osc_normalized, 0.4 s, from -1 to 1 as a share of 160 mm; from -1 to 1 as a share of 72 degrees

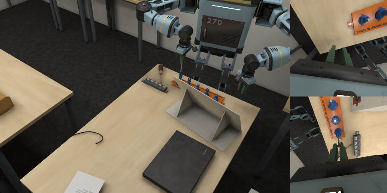R 352 -177 936, 0 0 -100, 97 -22 0, 8. L 403 218 865, 0 0 -100, -71 -71 1, 21. Base. Camera 1688 98 1898, -67 -27 -69, -37 93 0

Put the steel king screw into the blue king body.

[-0.005, 0.014, -0.112, 0.000, 0.000, 0.000, 1.00, 0.000, 0.000, 0.000, 0.000, 0.000, 0.000, 0.62, 0.000, 0.000, 0.000]
